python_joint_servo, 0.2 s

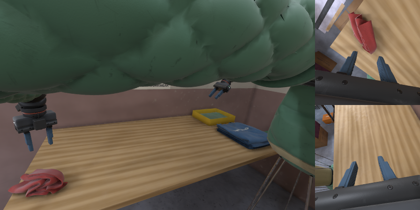R joints 82 60 -92 116 114 -49 -47, 680 -148 329, 0 70 -71, 100 0 0, 49. L joints 105 97 -120 94 86 -75 28, 529 844 209, 0 0 -100, 50 -87 0, 49. Torso joints 833. Base. Camera -73 646 531, 87 -40 -28, -40 -91 7
right.servo_j([1.426, 1.051, -1.599, 2.027, 1.987, -0.850, -0.825])
right.gripper.move(0.049)
left.servo_j([1.835, 1.696, -2.097, 1.645, 1.509, -1.301, 0.489])
left.gripper.move(0.049)
torso.move(0.833)
base.move(0.000, 0.000, 0.000)

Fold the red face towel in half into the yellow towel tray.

right.servo_j([1.426, 1.053, -1.598, 2.027, 1.988, -0.850, -0.828])
left.servo_j([1.836, 1.696, -2.096, 1.648, 1.507, -1.303, 0.492])
base.move(-0.001, 0.009, 0.000)
